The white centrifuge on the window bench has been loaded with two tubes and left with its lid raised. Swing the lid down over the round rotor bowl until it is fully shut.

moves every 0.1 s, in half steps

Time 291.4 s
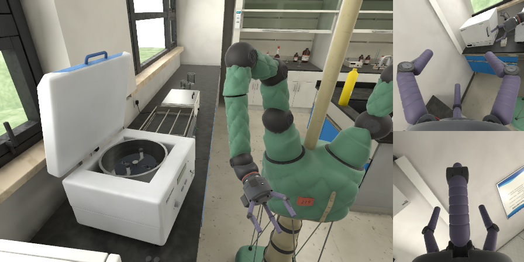C529 R559632353529525408595505531102e536533436 L689577359413509452452499588102e706510439

R499498503 L499498503
R491490510501498502500
R477478524504498505500
R456460542508494510500
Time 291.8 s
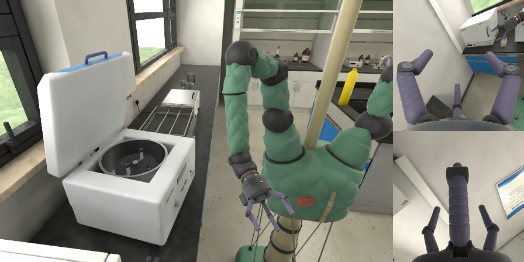C529 R557630355529526408595505532102e537532437 L688577359413509452452498588102e706510439

R436444561511492513500 L501496504
R420430576515490516500
R410422584516488520500
R403418588519486521500
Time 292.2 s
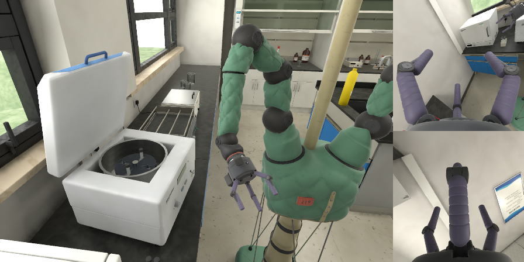C529 R545620365531535412592511537102e543521449 L689577359413509452452498588102e706510439

R402418591519486523500
R398418593522486524500
R399418594522486524500
R399416594522486524500
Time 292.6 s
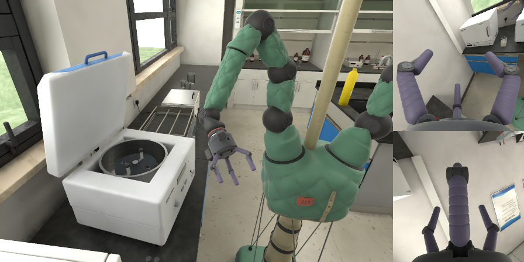C529 R530608379532547418588518545102e554511459 L689577359413509452452498588102e706510439

R399416594522484524500
R397416595522484524500
R397416595522484524500
R397416595523484526500
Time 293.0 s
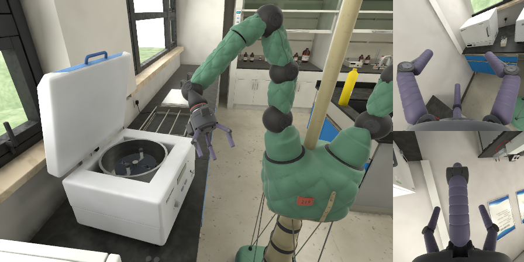C529 R515596393532560426581523554102e561507461 L689577359412509452452498588102e706510439

R397416595523484526500
R397416595523484526500
R397416595525484527495
R397416595525482527500
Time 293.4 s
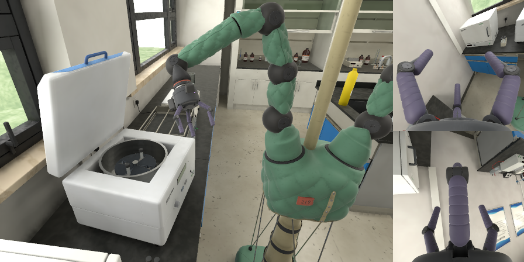C529 R499583407528572437573527563102e561506460 L689577359412509452452498588102e706510439

R397416593526482529489
R397416593526480529500
R395418594527480530485
R395418596527480532500
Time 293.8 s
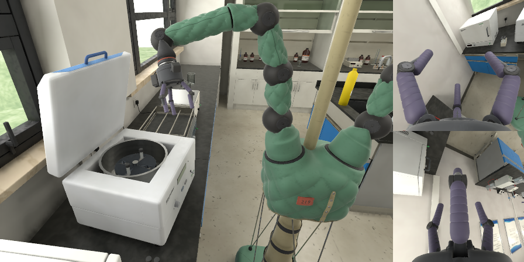C529 R484571420522584450562528573085e557506459 L689577359412509452452498588102e706510439

R395418596527480532493
R395416596530480533500
R395418594531478535493
R394418592531478537500
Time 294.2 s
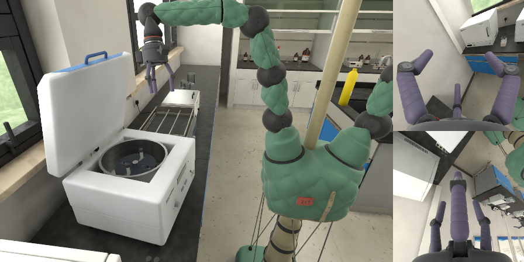C529 R468559434511593465549526583072e549508458 L689577359412509452452498588102e706510439

R396422591531476537493
R399424588534476538500
R404428584534476538493
R409432580534476538500
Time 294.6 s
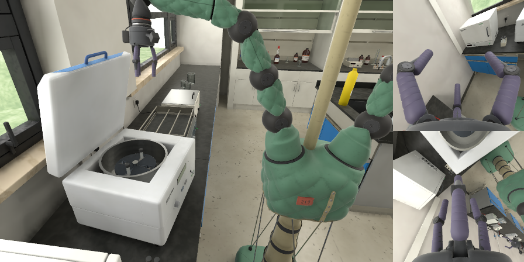C529 R452548447495598482534519592058e540512458 L688577359412509452452499588102e706510439

R415436575534476538493
R420440569532476539500
R423444566532476539493
R427448560532476539500
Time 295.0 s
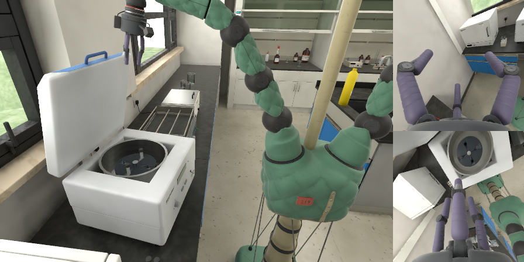C529 R440539458477597497519508598045e534516458 L688577359413509452452499588102e706510439

R432452556534478538496
R438454551534478538500
R443460546534476538500
R447462542532476539500
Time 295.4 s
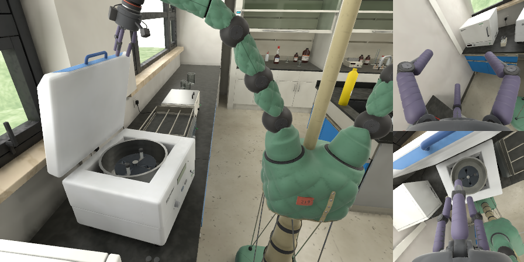C529 R430533465458590509507493600041e533516458 L688577359413509452452499588102e706510439

R452468538532476539500 L503498503
R457470534532476539500
R461476528532476539500
R468482523531478537500
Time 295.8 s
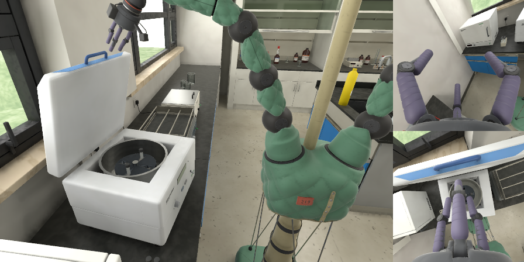C529 R423530470442580516499479598041e540512458 L688577359413509452452499588102e706510439

R474486516531478535500
R481490512527482530500
R486492508521484526500
R493496505513488518500
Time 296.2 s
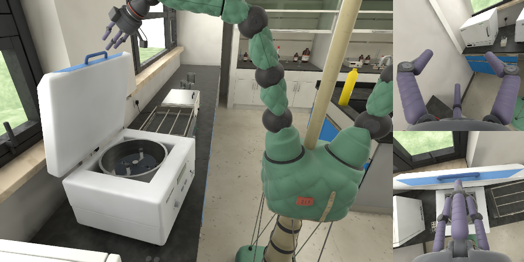C529 R419528472427565520494463593041e548508458 L688577359413509452452499588102e706510439

hold
R501496502504496505500
R501498504
hold
hold
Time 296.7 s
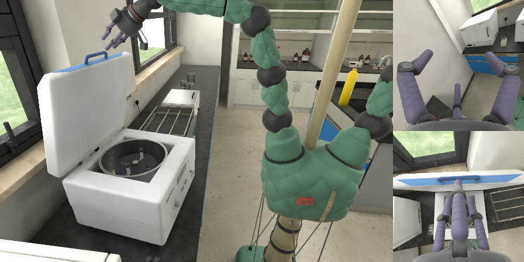C529 R419528472424562520492461592041e550508459 L688577359413509452452499588102e706510439

hold
hold
hold
R504494505
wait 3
R503496503
hold
hold
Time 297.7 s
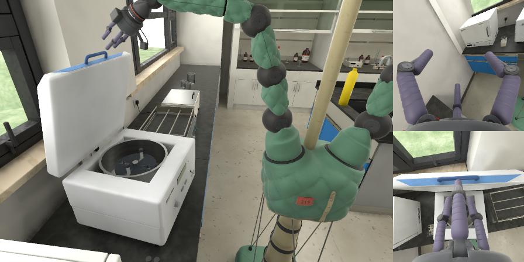C529 R419528472424562520493461592041e551508459 L688577359413509452452499588102e706510439

R479514508
R456532515
R433550521
R422558526
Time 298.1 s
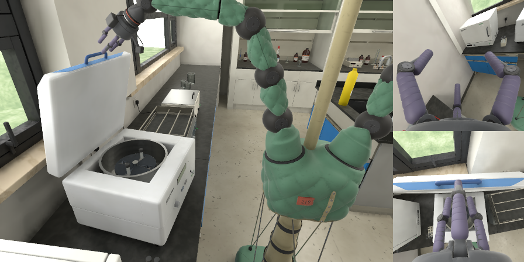C529 R413532474424562520492461592041e546509459 L689577359413509452452498588102e706510439

R429552523
R444542517501502502490
R465526514
R482514509
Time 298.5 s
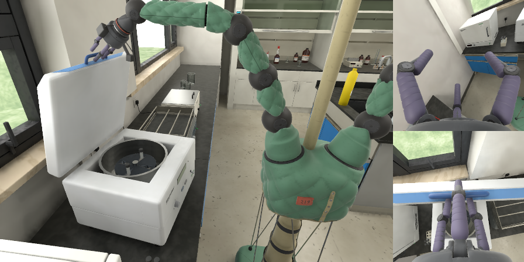C529 R404540476424562521493460592036e537514459 L688577359413509452452499588102e706510439

hold
R500500504
hold
R501498504500500500469
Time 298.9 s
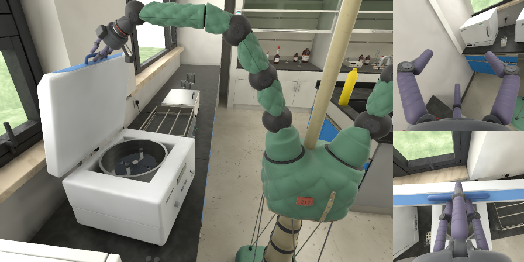C529 R403540477424561521493460592029e535515459 L688577359413509452452499588102e706510439

hold
hold
hold
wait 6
R518498497500498500500
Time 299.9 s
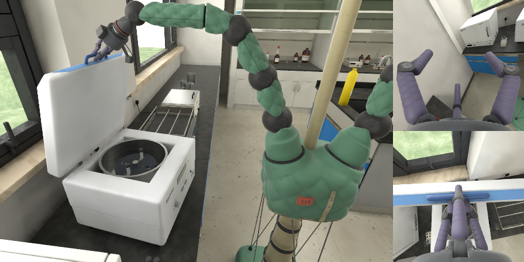C529 R403541477424562521494461592019e535515459 L688577359413509452452499588102e706510439

R538502492
R569512484
R600524475
R625536469
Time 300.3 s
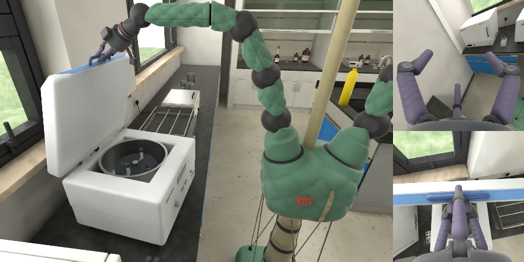C529 R409542475423561521494460592019e543511459 L688577359413509452452499588102e706510439

R638548464499500496500
R642558463
R642566463e621468509
R640576463e616472513
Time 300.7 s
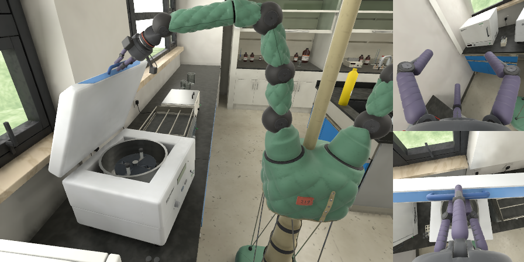C529 R428550470423560521494460592019e562505459 L688577359413509452452499588102e706510439

R636584465
R633590466498500494500
R626598467
R621604469
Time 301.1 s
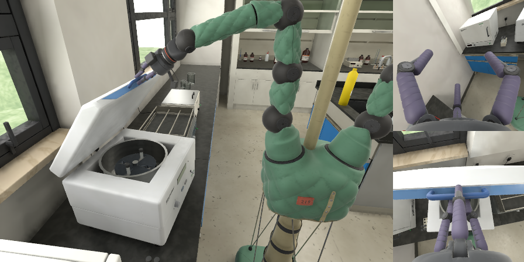C529 R448562465423561521494460592020e578502461 L688577359413509452452499588102e706510439

R613610472498500494500
R607616472
R601620474
R593626475498500494500
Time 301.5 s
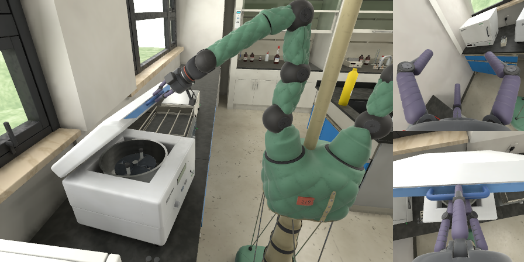C529 R465579460424561521493461592020e588504465 L689577359413509452452498588102e706510439

R588630477
R582634479
R576636480
R568640482499500496500
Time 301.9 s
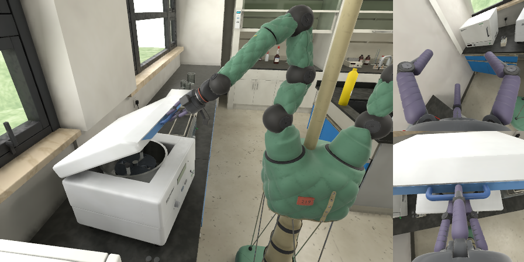C529 R478598457425562521493461592020e589508468 L689577359413509452452498588102e706510439

R561642485
R553644486
R545644489e438550477
R537640490
